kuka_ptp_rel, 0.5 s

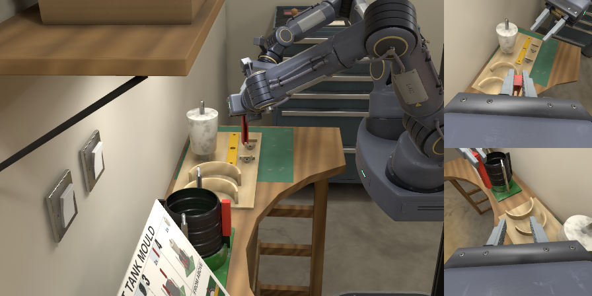R joints 67 48 77 115 -35 27 137, 485 -146 1055, 42 70 -57, 86 -52 0, 45. L joints 16 29 25 105 35 37 82, 498 40 1091, 22 -79 -58, -96 -28 1, 14. Torso joints 572. Base. Camera 464 1363 1662, 6 -89 -45, -100 -5 -3

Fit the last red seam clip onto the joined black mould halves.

R: PTP_REL {A1 -5.70, A2 -17.51, A3 -14.59, A4 8.14, A5 3.45, A6 -22.96, A7 15.23}
L: PTP_REL {A1 6.23, A2 -7.82, A3 -2.50, A4 4.10, A5 7.54, A6 -7.71, A7 1.41}
L: GRIP(0.0)
